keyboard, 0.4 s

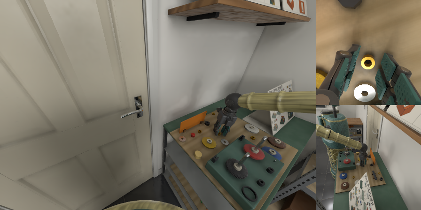R 401 521 471, 0 100 1, 99 0 -13, 38. Camera 561, 0 56 83, 100 0 0

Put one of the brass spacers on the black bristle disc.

> f7
